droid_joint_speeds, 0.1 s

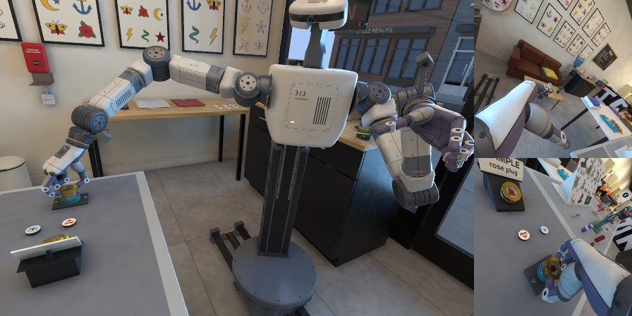R joints 34 105 -67 84 98 -25 15, 386 -723 36, 0 0 -100, 87 -50 0, 26, tips 16 19 106, 17 75 107, 6 45 62, -10 43 56, -22 42 51. L joints 42 17 -21 132 17 -85 101, 560 68 328, 52 -80 -28, -84 -53 -4, 96, tips 15 12 123, 21 -106 124, 4 -106 125, -13 -107 122, -28 -104 102. Torso joints 677. Base. Camera 969 -234 449, -91 -1 -41, -4 100 7

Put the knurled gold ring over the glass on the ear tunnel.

[-0.21, -0.02, 0.27, 0.25, -1.41, -0.52, 2.18, 0.88, 0.000, 0.000, 0.000, 0.000, 0.000, 0.000, 0.000, 0.000, 0.000, 0.000, 0.000, 0.000, 0.000, 0.000, 0.000, 0.00, 0.00, 0.01, 0.00, 0.01, 0.00, 0.00, 0.00, 0.000, 0.000, 0.000, 0.000, 0.000, 0.000, 0.000, 0.000, 0.000, 0.000, 0.000, 0.000, 0.000, 0.000, 0.000, 0.000, 0.000, 0.000, 0.00]
